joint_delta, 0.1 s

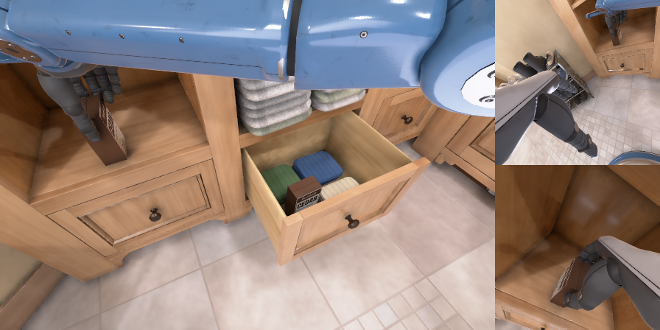R joints 32 24 -20 65 -5 -60 64, 905 -474 411, 17 -1 -98, 69 -72 13, 85, tips 22 15 177, 30 121 178, 5 122 178, -17 115 173, -39 118 155. L joints -10 -6 -49 134 -37 -99 28, 412 -67 566, 0 0 -100, -100 0 0, 136, tips 21 15 175, 30 -148 177, 6 -149 178, -18 -150 173, -40 -147 146. Torso joints 239. Camera 429 -221 709, 27 -59 -76, -93 -37 -5

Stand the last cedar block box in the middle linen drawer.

R499503497506502496502485t501522498i499486500m500492499r500500500 L500501500500500501501500
